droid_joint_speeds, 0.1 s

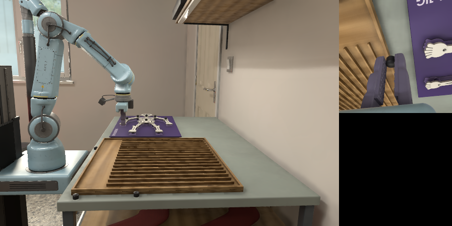R joints -15 3 -17 129 -14 56 -18, 385 -8 939, 0 0 -100, -1 100 0, 13. Torso joints 405. Base. Camera 495 -1087 1173, 8 98 -18, 100 -7 2

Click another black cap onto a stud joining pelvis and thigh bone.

[-0.42, 0.23, 0.36, -0.30, 0.00, 0.08, 0.75, 1.00, 0.000, 0.000, 0.000, 0.00]
